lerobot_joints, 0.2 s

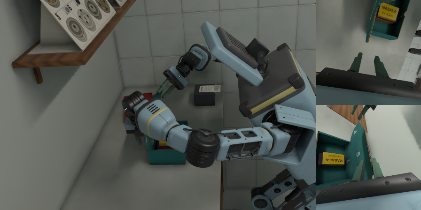R joints 127 53 -77 123 70 -45 -31, 551 -90 1073, 61 66 -44, 57 1 82, 22. L joints 139 38 -91 78 113 -93 -45, 585 202 1015, -2 -25 -97, -100 -3 3, 36. Torso joints 333. Base. Camera 266 1419 1862, 18 -86 -48, -98 -14 -11
{"right_j1.pos": 127.1, "right_j2.pos": 52.9, "right_j3.pos": -77.0, "right_j4.pos": 122.5, "right_j5.pos": 70.4, "right_j6.pos": -45.4, "right_j7.pos": -31.1, "right_grip.pos": 20, "left_j1.pos": 139.0, "left_j2.pos": 37.7, "left_j3.pos": -90.7, "left_j4.pos": 78.3, "left_j5.pos": 113.0, "left_j6.pos": -92.9, "left_j7.pos": -45.1, "left_grip.pos": 32, "t1.pos": 333.1, "forward.pos": 0.0, "left.pos": 0.0, "turn_left.pos": 0.0}

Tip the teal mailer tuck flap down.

{"right_j1.pos": 127.6, "right_j2.pos": 53.9, "right_j3.pos": -76.5, "right_j4.pos": 122.8, "right_j5.pos": 72.6, "right_j6.pos": -45.7, "right_j7.pos": -32.0, "right_grip.pos": 25, "left_j1.pos": 139.0, "left_j2.pos": 37.8, "left_j3.pos": -90.7, "left_j4.pos": 78.3, "left_j5.pos": 113.0, "left_j6.pos": -92.9, "left_j7.pos": -45.0, "left_grip.pos": 32, "t1.pos": 333.1, "forward.pos": -0.1, "left.pos": -0.1, "turn_left.pos": 0.0}
